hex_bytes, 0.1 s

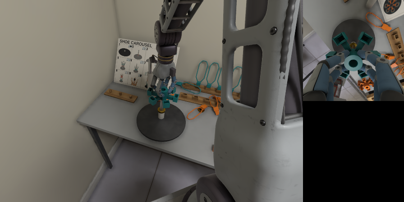R 52 419 501, 0 100 0, 77 0 64, 17, tips 19 -16 146, 18 17 146, -18 19 146, -18 -20 145. Base. Head -19 44. Camera 593, 0 69 72, 100 0 0

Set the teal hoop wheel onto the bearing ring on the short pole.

8098008158008007F2FB680080080080080080C80080080C80080080C800800800800800
